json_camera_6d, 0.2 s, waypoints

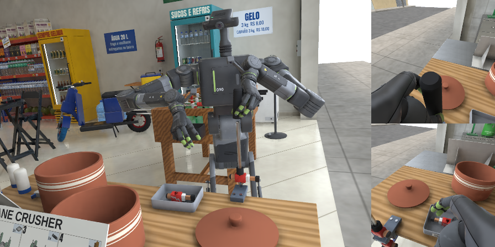R 34 71 1119, 56 83 0, -38 26 -89, 84, tips 15 -4 125, 24 95 126, 6 95 126, -10 41 66, -21 39 59. L 190 -42 1017, -47 88 3, -33 -20 92, 23, tips 16 -27 124, 24 -62 126, 7 -66 125, -10 -43 56, -22 -42 51. Base. Camera 556, -10 -96 -25
{"right": {"position": [0.034, 0.071, 1.119], "rotation": [0.734, -0.499, -0.460, -0.378, 0.263, -0.888], "gripper": 0.084, "thumb": [0.015, -0.004, 0.125], "index": [0.024, 0.095, 0.126], "middle": [0.006, 0.095, 0.126], "ring": [-0.010, 0.041, 0.066], "little": [-0.021, 0.039, 0.059]}, "left": {"position": [0.190, -0.042, 1.017], "rotation": [-0.820, -0.424, -0.385, -0.328, -0.205, 0.922], "gripper": 0.023, "thumb": [0.016, -0.027, 0.124], "index": [0.024, -0.062, 0.126], "middle": [0.007, -0.066, 0.125], "ring": [-0.010, -0.043, 0.056], "little": [-0.022, -0.042, 0.051]}, "base": [0.000, 0.000, 0.000]}

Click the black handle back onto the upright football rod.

{"right": {"position": [0.034, 0.071, 1.118], "rotation": [0.736, -0.497, -0.460, -0.378, 0.263, -0.888], "gripper": 0.091, "thumb": [0.015, -0.007, 0.125], "index": [0.024, 0.099, 0.126], "middle": [0.006, 0.100, 0.126], "ring": [-0.010, 0.041, 0.066], "little": [-0.021, 0.039, 0.059]}, "left": {"position": [0.189, -0.041, 1.017], "rotation": [-0.819, -0.425, -0.386, -0.328, -0.206, 0.922], "gripper": 0.007, "thumb": [0.018, -0.043, 0.120], "index": [0.022, -0.051, 0.123], "middle": [0.007, -0.060, 0.123], "ring": [-0.010, -0.043, 0.056], "little": [-0.021, -0.041, 0.052]}, "base": [0.000, 0.000, 0.000]}
